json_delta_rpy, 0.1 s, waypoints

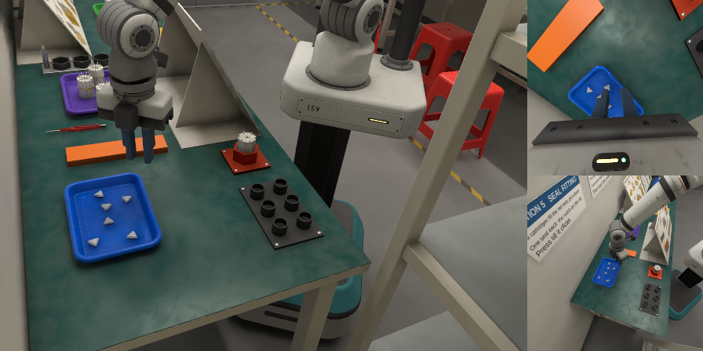R 531 -317 101, 0 0 -100, 0 100 0, 21. Camera 1114 -19 579, -77 -10 -62, -20 97 10

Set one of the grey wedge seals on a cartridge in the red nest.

{"arm": {"position": {"x": 13.2, "y": -15.0, "z": -17.9}, "rotation": {"roll": -0.3, "pitch": -0.1, "yaw": 0.5}, "grip": 0.19}}
